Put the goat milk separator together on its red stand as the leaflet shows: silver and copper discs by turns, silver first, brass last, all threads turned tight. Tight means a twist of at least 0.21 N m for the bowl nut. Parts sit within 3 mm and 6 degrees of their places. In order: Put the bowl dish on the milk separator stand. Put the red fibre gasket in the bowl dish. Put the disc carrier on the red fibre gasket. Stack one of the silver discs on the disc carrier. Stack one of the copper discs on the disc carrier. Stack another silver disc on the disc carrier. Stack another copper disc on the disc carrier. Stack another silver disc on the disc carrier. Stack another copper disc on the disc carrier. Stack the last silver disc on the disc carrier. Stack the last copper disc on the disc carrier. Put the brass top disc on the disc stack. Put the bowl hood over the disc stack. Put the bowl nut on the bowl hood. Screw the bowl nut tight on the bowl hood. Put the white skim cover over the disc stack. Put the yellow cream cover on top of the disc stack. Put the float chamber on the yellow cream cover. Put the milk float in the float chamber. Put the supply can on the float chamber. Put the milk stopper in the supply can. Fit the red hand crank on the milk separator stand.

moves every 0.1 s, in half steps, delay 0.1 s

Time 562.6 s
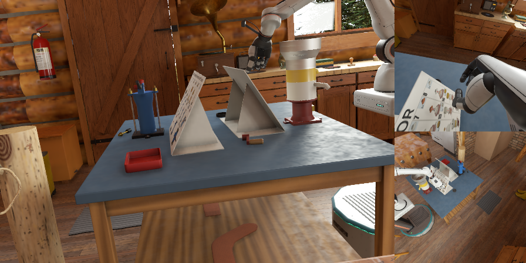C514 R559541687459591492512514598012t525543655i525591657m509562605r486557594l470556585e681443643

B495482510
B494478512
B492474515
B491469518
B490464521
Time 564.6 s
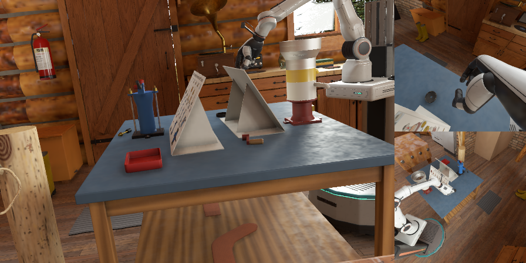C514 R553541721465591477472514595012t525543655i525591657m509562606r486557594l470556585e684443728

B481427542
B481427542
B481429541
B481430541
B481430540
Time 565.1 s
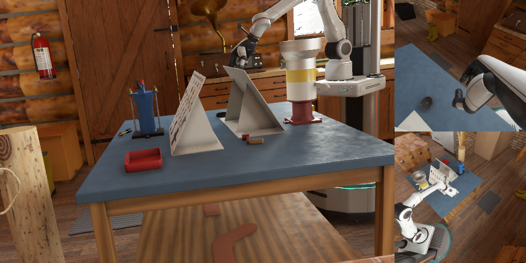C514 R548541733469591472458514590012t525543655i525591657m509562606r486557594l470556585e675443761

R501498501 B481431539
B482434538
B483437537
B483437536
B484440534
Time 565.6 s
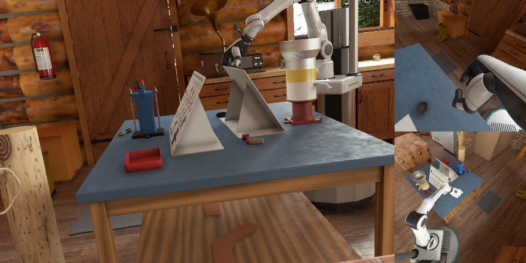C514 R541541744474591467445514582012t525543655i525591657m509562606r486557594l470556585e663443790

B484443533
B485446531
B486449529
B487453527
B488457525
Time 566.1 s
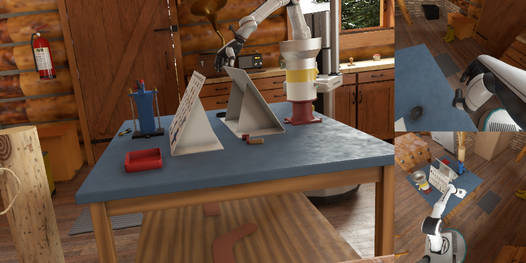C514 R532541753478591464434514574012t525543655i525591657m509562606r486557594l470556585e646443816

B488460523
B489464521
B491468519
B492473516
B493477513
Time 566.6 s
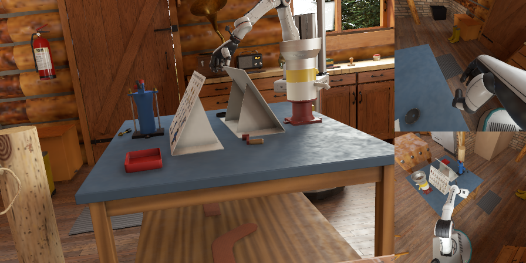C514 R527541757481591462428514568012t525543655i525591657m509562606r486557594l470556585e636443829

B494481511
B496486508
B497491505
B499496503
B501497502
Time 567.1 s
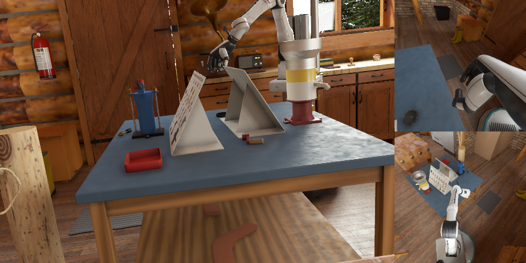C514 R525541759483591462426514566012t525543655i525591657m509562606r486557594l470556585e632443833

B506492504
B511484508
B517476513
B522470517
B526464520
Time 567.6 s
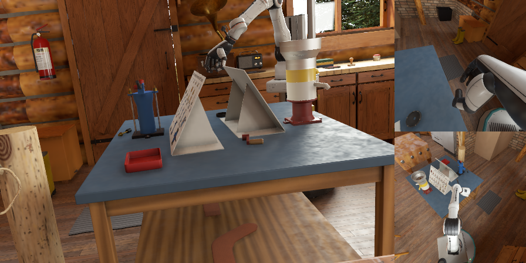C514 R519541753484591461424514564012t525543655i525591657m509562606r486557594l470556585e622443831

B530458523
B534453526
B537450528
B539447529
B540446530
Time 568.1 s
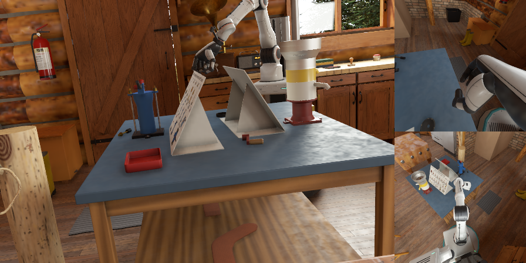C514 R500541736488591460418514556012t525543655i525591657m509562606r486557594l470556585e594443822

B540446530
B539446530
B539447530
B536451527
B533455525
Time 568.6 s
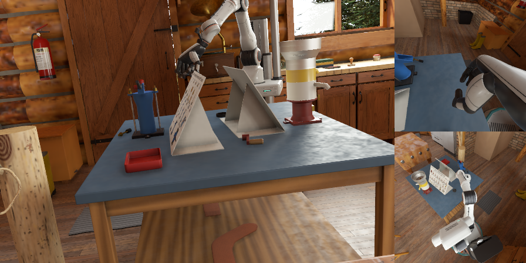C514 R480541713493591459413514546012t525543655i525591657m509562606r486557594l470556585e564443809

B530459523
B525465520
B520472516
B515479512
B510486508
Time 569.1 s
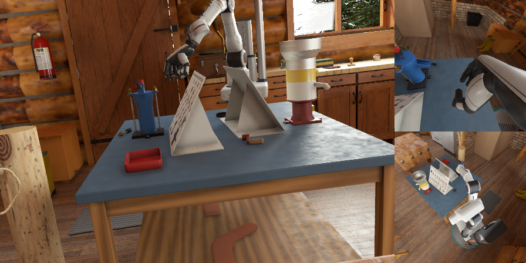C514 R469541697496591459409514540012t525543655i525591657m509562606r486557594l470556585e548443801

B505493504
hold
hold
hold
hold
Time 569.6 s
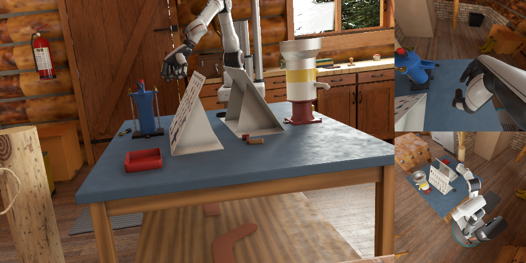C514 R467541694496591458409514539012t525543655i525591657m509562606r486557594l470556585e545443799

R479506490500500498500
R454514476498500498500
R431524468498498496500
R421528465496498496500
R409530466496498496500
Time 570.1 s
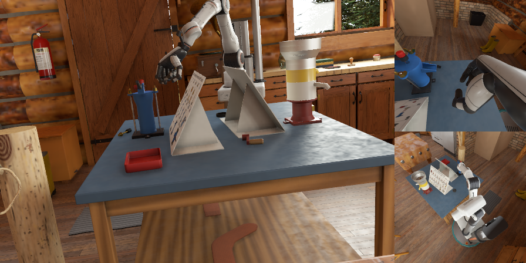C514 R459544689498591458409516538012t525543655i525591657m509562606r486557594l470556585e539446793

R407532470494498497500
R408534476
R406536482494500501500
R409536488492500501500
R407538490492500503500
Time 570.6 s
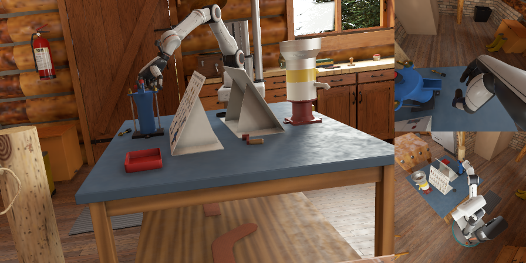C514 R434554681502589455409520536012t525543655i525591657m509562606r486557594l470556585e524458781

R411544488492502505500
R416548483492504505500
R433558470492506505500
R452564454493506507500
R473570442495508507500
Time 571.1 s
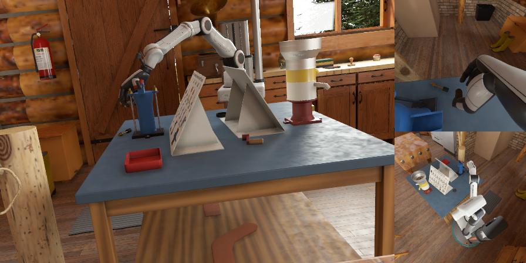C514 R411567676501587450409521536012t525543655i525591657m509562606r486557594l470556585e509475773

R493566438495510507500
R503554446495508508500
R507538461495508507500
R506518479
R505508490
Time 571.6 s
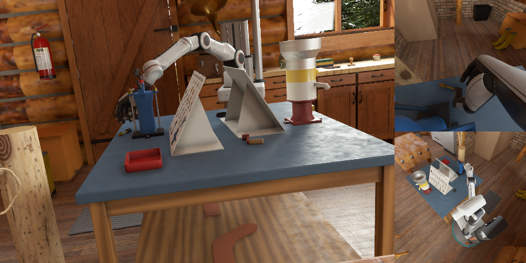C514 R407584661493585447411519541012t525543655i525591657m509562606r486557594l470556585e506496762

R502502498
hold
hold
hold
hold
hold
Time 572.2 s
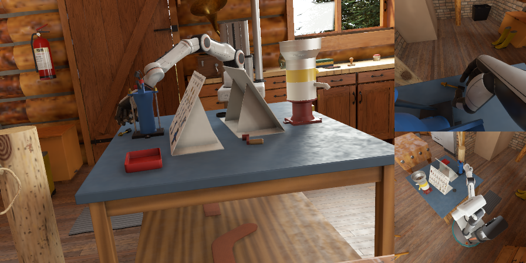C514 R407585660493584447411518542012t525543655i525591657m509562606r486557594l470556585e506497761

hold
R502496500
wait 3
R500518500500496502500
R498538500500492502500
R498544500
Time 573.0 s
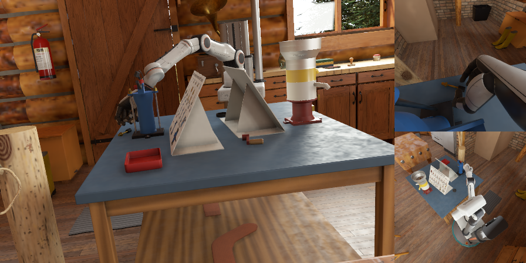C514 R407586660493584447410518541012t525543655i525591657m509562606r486557594l470556585e506497761

R500528502
R502514502
hold
hold
Rt500503500i501497500
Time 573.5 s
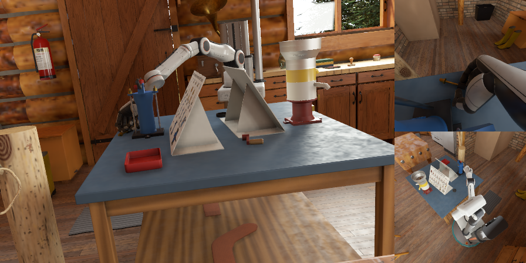C514 R407594659494584447409518539012t525543655i525591657m509562606r486557594l470556585e504501761

Rt500505500i501495500
Ri501495500
Rt500503500i500495500
Rt500502500i500495500
Rt500502500i500495500
Rt500500499i500498498
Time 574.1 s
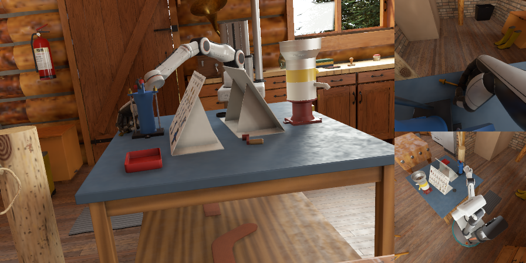C514 R407594659494584447409518539004t525548655i525584657m509562606r486557594l470556585e504501761

Rt500504497i501495496m500500496r500501497l500500497
Rt501508496i502491495m500499495r500500496l501500496
Rt501509496m500500495r500500496l501501496
Rt501508497i501492497m500500495r500500496l501501496
Rt500505498i500495498m500500496r500500496l501501496
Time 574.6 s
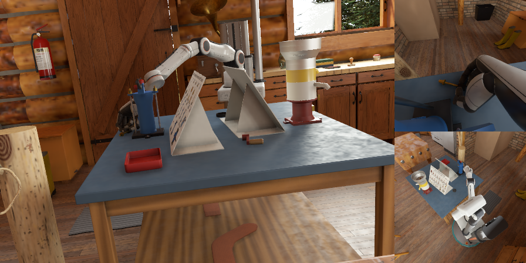C514 R407594659494584447409518539002t525548654i526583656m509561601r486557590l470556581e504501761

Rt500504499i500496499m500500496r500501496
Rt500504498m500500496r500501496l500501497
Rm500500496r499501496l500501497
R502496502i501496498m500500496r499501496l500501497
R502482502
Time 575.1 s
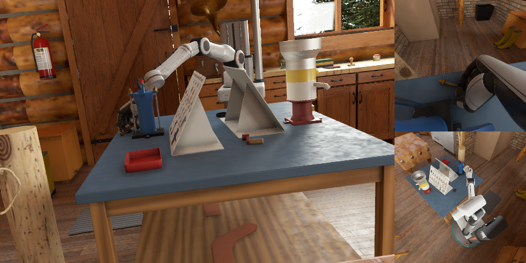C514 R407593659494584447409518539002t524548654i525582657m509561593r486558583l470558575e504501761

R500462502m500502498r500502498l500501498
R495432508500502502500t501505498m500502498
R489412515500504504500t501504498m500502498r500502499
R489390515501500506500t501505498r499502499
R493374511503496508500t501506497i501495497
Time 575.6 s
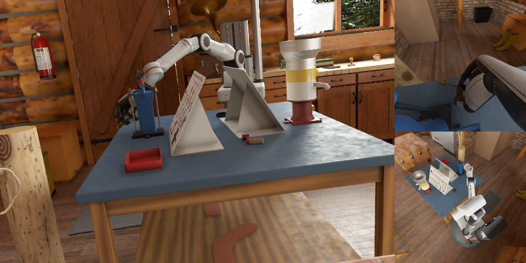C514 R405578661491584447410516540004t525548654i526582657m509564589r486560580l469559572e506491764

R504366498505488512500t501507497i501494497
R519370482507480513500t501508497i501493497
R533374469510474517500t501509496i501492496
R545376462510470519500t501510496i501490495
R558384455512466521500i502490495
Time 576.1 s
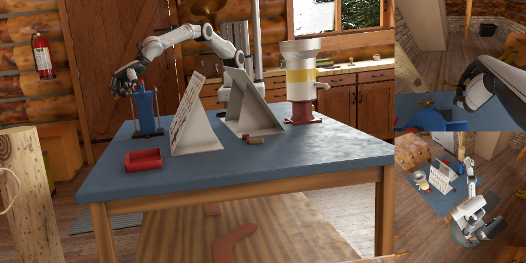C514 R407547658489586450404504527004t525548654i525583657m509564589r485561580l469559572e511480767

R570392452514462523500t501511496i502489495
R582404451514462525500
R590410452514462527500
R598414451516460527500
R598418455516462527500
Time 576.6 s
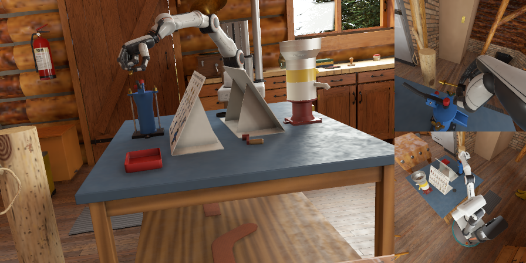C514 R427519645485590458402480491003t524548655i525582657m509564589r485561580l469559572e522470768

R601418459516462527500
R603420463517462529500
R607426464517462529500
R615434466517462529500
R618448468517462529500
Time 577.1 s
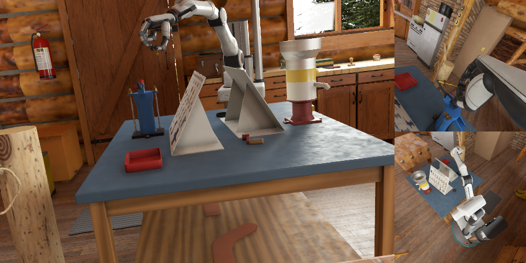C514 R457496633473591468424459450003t524548655i525582657m509564589r485561580l469559572e536461770

R625458465517462529500
R628472467518464526500
R630480468518464524500
R630484472516464525500
R630486476516466525500
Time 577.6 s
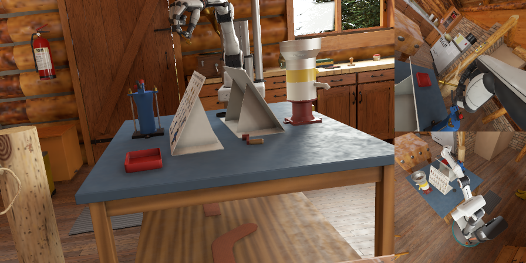C514 R491487623459587472459454421003t524548655i525582657m509564589r485561580l469559572e548458771

R631490480516468523500
R633490482516466523500
R631492486514466523500
R630494491514468521500
R630494497514468521500
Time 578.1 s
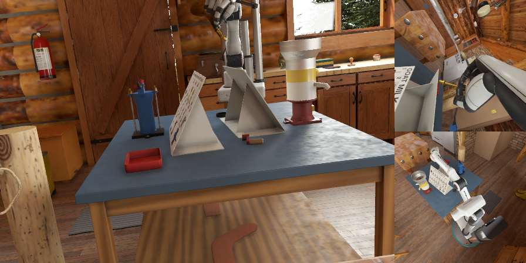C514 R523485617448580470493461408003t524548655i525582657m509564589r485561580l469559572e557457771

R633494500514468521500
R631494504512468521500
R631494508510468523500
R630494515510468523500
R630494519510468523500
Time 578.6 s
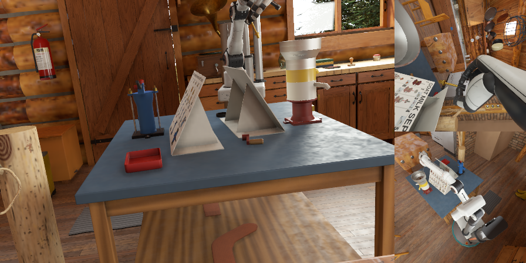C514 R559483616440571463529476407003t524548655i525582657m509564589r485561580l469559572e567457772

R629496523508470523500
R625502527506472524500
R615510532504478524500
R597516534500484522500
R573516530497488516500t502510496i502491496
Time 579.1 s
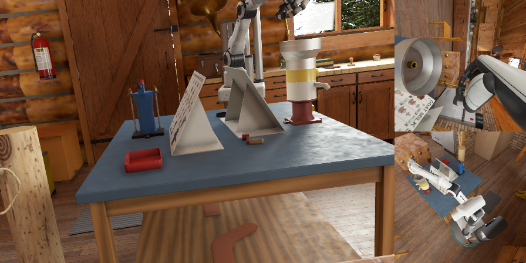C514 R597484622435557450557494418003t524548655i525582657m509564589r485561580l469559572e579457776

R550512524497492512500t502511495i502490495
R527506516499496506500
R513502509
hold
R498498504
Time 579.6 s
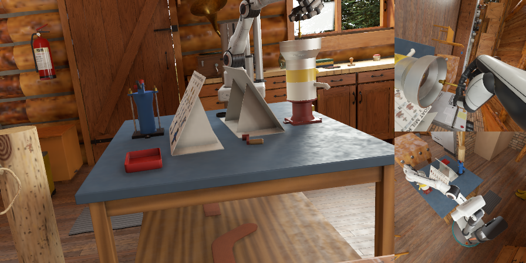C514 R607486626433551446562498422003t525549655i526582657m509564589r485561580l469559572e582456778

hold
R498498502
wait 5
R496498504
hold
R496496504
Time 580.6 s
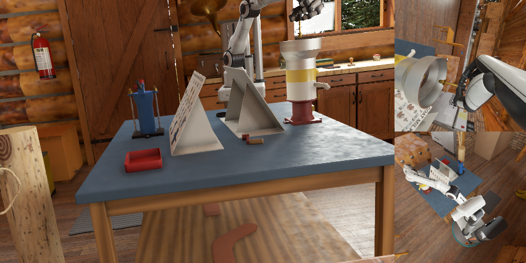C514 R607486626433551446562498422003t525549655i526582657m509564589r485561580l469559572e582456778

hold
hold
R496520500
R496544496502500500500
R496562496
R498566500t501509495i501491495
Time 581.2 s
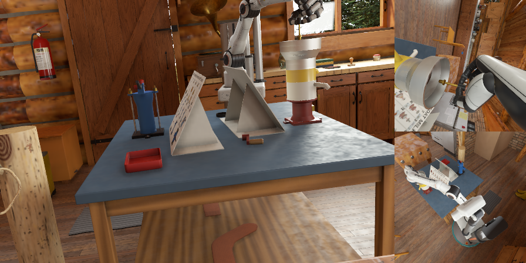C514 R607491626433552446562498422003t525549655i526582657m509564589r485561580l469559572e582456778

R498554504t501506497i501494497
R498536504t501507497i501493497
R498524504t501509496i501492496
R498522504t501507497i501493497
R498512502t501505498i501495498
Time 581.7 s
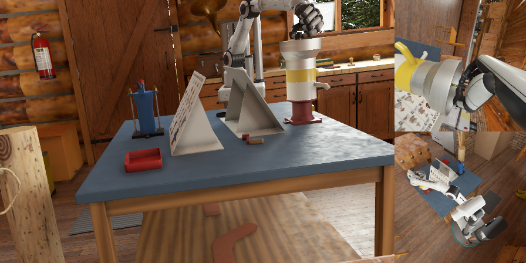C514 R606505625433552446562499421003t525549655i525582657m509564589r485561580l469559572e582456777

R498502502
hold
hold
Rt500504498i500496498
Rt500501499i500499499
Rt500499500i500501500
